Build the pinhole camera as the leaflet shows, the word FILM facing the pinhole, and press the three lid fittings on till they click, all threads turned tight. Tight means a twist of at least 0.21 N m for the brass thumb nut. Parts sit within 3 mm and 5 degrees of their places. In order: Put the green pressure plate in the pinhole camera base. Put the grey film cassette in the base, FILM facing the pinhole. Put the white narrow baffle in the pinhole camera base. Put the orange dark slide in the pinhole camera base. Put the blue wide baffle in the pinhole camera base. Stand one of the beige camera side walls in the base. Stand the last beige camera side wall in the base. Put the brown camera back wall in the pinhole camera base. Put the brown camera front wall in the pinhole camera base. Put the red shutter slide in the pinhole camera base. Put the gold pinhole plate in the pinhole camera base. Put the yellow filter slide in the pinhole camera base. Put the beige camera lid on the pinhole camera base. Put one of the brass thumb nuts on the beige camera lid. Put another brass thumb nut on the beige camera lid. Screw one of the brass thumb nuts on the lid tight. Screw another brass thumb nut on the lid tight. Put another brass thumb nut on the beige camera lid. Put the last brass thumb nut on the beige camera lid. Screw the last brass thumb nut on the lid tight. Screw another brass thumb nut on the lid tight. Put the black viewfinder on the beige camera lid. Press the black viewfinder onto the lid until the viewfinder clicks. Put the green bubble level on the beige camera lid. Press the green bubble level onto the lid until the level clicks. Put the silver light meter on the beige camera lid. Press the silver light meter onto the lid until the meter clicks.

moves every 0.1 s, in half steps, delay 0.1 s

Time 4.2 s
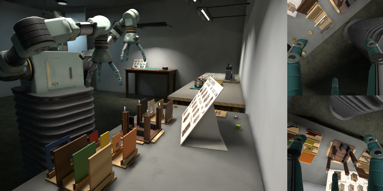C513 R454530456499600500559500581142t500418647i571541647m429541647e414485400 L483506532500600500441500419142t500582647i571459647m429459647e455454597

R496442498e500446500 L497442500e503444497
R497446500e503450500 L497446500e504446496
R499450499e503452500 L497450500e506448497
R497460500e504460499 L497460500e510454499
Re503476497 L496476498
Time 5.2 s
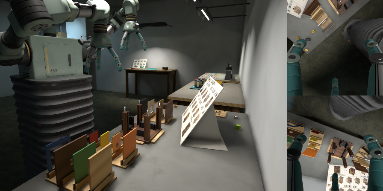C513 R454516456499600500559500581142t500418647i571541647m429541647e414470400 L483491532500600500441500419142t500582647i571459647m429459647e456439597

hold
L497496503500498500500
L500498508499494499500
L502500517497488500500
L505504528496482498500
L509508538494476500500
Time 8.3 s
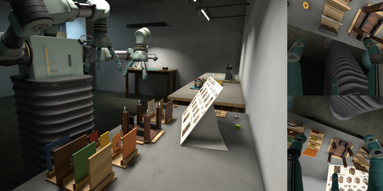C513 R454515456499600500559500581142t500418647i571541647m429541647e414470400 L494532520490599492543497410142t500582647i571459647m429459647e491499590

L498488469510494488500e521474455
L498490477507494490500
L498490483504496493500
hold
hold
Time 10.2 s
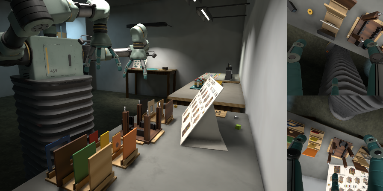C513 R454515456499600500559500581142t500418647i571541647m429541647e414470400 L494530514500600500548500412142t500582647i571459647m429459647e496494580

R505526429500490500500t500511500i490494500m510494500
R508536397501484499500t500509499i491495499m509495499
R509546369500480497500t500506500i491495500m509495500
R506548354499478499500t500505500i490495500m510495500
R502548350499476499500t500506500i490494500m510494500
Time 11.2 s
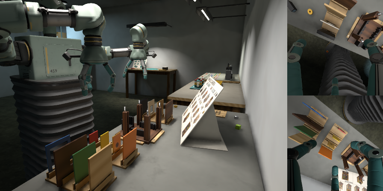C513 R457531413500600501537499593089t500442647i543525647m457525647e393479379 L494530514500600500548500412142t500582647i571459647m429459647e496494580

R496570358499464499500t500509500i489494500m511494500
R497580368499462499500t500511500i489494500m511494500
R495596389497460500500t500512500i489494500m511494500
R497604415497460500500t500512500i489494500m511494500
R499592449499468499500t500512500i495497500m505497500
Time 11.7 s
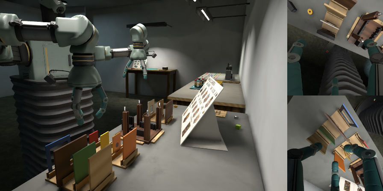C513 R457546382500600501513499599057t500456647i528516647m472516647e386487374 L494530514500600500548500412142t500582647i571459647m429459647e496494580

R499568473499478499500t500513500i495497500m505497500
R500536492499488499500t500513500i497498500m503498500
Rt500504498i492495497m508495497
Rt500515493i478487488m522487488
Rt500504499i495497498m505497498
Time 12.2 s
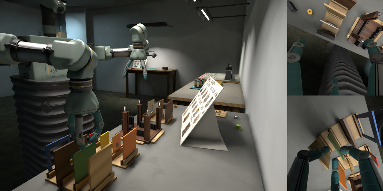C513 R457562373500600500493500600028t500476647i518510647m482510647e387495373 L494530514500600500548500412142t500582647i571459647m429459647e496494580

Rt500514495i487493492m513492492
Rt500495504i511507506m489507506
Rt500495503
R496496501
R494494503
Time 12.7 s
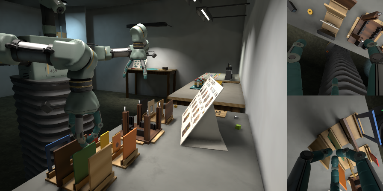C513 R458562373500600500493500600016t500482645i513507645m487507645e387495373 L494530514500600500548500412142t500582647i571459647m429459647e496494580

hold
hold
hold
R499512501
R499526501
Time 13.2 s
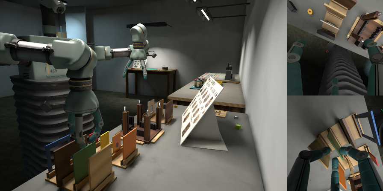C513 R457562373500600500493500600025t500479647i518510647m482510647e386495373 L494530514500600500548500412142t500582647i571459647m429459647e496494580

R499538501
R499536501
R499524501
hold
hold
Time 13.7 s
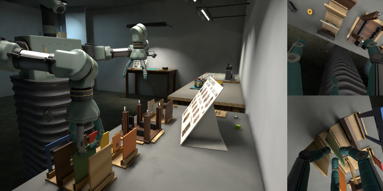C513 R458569373500600500493500600025t500479647i518510647m482510647e387499373 L494530514500600500548500412142t500582647i571459647m429459647e496494580

Rt500504500i496498500m504498500
Rt500505500i495497500m505497500
R497498500t500505500
Rt500505500i495497500m505497500
Rt500505500i495497500m505497500
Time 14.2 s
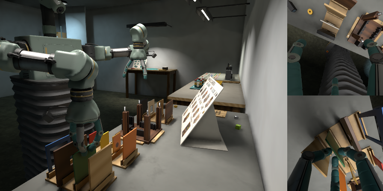C513 R458569373500600500493500600015t500484647i513508647m487508647e387499373 L494530514500600500548500412142t500582647i571459647m429459647e496494580

Rt500505500i495497500m505497500
Rt500505500i495497500m505497500
Rt500505500i499500499m501500499
Rt500506500
Rt500506499
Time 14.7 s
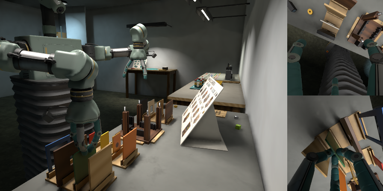C513 R458569373500600500493500600006t500490647i510506648m491505647e387499373 L494530514500600500548500412142t500582647i571459647m429459647e496494580

Rt500504497i491494495m508496496
Rt500510493i480487488m517490490
Rt500517488i472482479m525485482
Rt500520487i472483478m525487482
Rm524489483
Rt500519488i473484480m524488482
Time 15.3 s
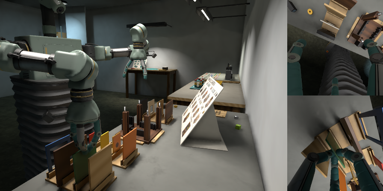C513 R458569373500600500493500600000t500493646i509505647m494502645e387499373 L494530514500600500548500412142t500582647i571459647m429459647e496494580

Ri473484479
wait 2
R497482500 L496504501500492500500t500492500i493504500m507504500
R497466503 L496514501500480500500t500488500i489506500m511506500
R502442511500502500500 L496532501500456500500t500489500i490506500m510506500
R506426524 L496546501500436500500t500491500i491505500m509505500
R518414549500504500500 L496556501499422499500t500494500i490506500m510506500
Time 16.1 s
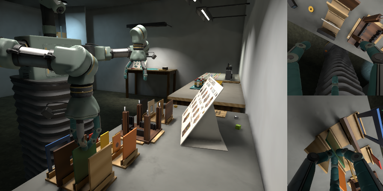C513 R458565374500600500494500600000t500493646i509505647m494502645e387497373 L494532514500600500556500417126t500571647i561465647m439465647e496496580

R526410572500506500500 L497558503499420499500t500495500i490506500m510506500
R532410587500508500500 L497546503499436499500t500495500i491505500m509505500
R534410592500508500500 L499532501500454500500t500493500i490506500m510506500
R534412589500508500500 L497516500500476500500t500492500i490506500m510506500
R531418583500508500500 Lt500492500i490506500m510506500
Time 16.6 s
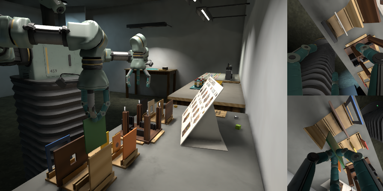C513 R464547388500600500498500600000t500493646i509505647m494501645e393486377 L494543514500600500589500455099t500562647i548472647m452472647e495504581

R525436565 Lt500492500i490506500m510506500
R515454546 Lt500492500i490506500m510506500
R506474524501502499500 L497496500500500500500t500491500i489506500m511506500
Lt500490500i489506500m511506500
Lt500488500i495503500m505503500
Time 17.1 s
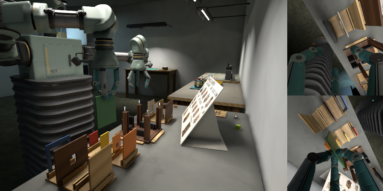C513 R469534401500600500501500600000t500493646i509505647m494501645e400478384 L494544514500600500591500459068t500549647i533481647m467481647e495505581

Lt500488500i495503500m505503500
Lt500487500
Lt500495498i491505497m509505497
Lt500484494i478513489m522513489
Lt500497500i501500500m499500500 B503500505
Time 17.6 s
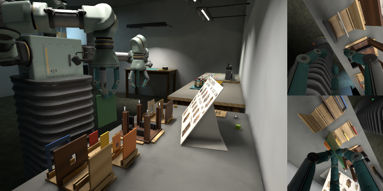C513 R469534401500600500502500600000t500493646i509505647m494501645e400478384 L494544514500600500591500459043t500532647i524486647m476486647e495505581

B512498519
Li512493505m488493505 B524497538
B533497551
B534497551
B527497540
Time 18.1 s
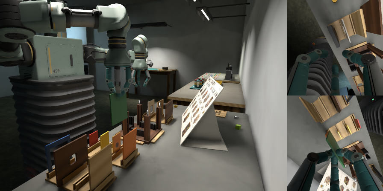C513 R483533405501600500493500600000t500493646i509505647m494501645e417478382 L497544520500600500594500467040t500529647i524486646m476486646e494505586

B514498521
hold
hold
hold
hold
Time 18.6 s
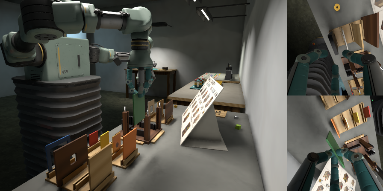C513 R496533409500600500486500599000t500493646i509505647m494501645e430478379 L502544524500600500597500474041t500529647i525486646m475486646e493505591

hold
hold
hold
hold
hold
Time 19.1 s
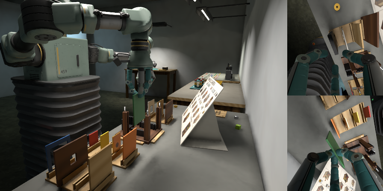C513 R497534408500600500486500599000t500493646i509505647m494501645e431478380 L503545523499600500597500474041t500529647i525486646m475486646e493505590

hold
hold
hold
L499504499500492500500
L494510500500482500500
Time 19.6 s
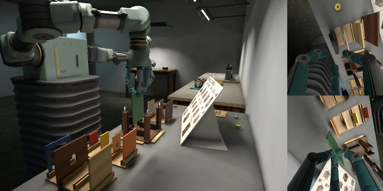C513 R496534409500600500486500599000t500493646i509505647m494501645e431478380 L502544524500600500597500474041t500529647i525486646m475486646e493505591

R494496500 L493522501500464500500
L493534501500446500500
L497552500500426500500
L501566499501412499500
L504568499501412499500
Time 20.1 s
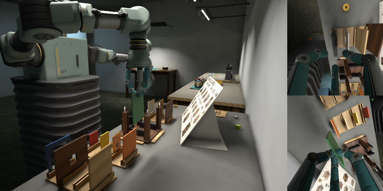C513 R496534409500600500486500599000t500493646i509505647m494501645e431478380 L502550524500600500600500502041t500529647i525486646m475486646e492509591

L503560497501422499500
L501542499500442500500
L499526499500462500500
L496512498500480500500
hold
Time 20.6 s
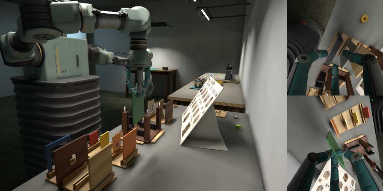C513 R496534409500600500486500599000t500493646i509505647m494501645e431478380 L503562524500600500586500552041t500529647i525486646m475486646e491518591

hold
hold
L499508501
L498520504499498499500
L498532504
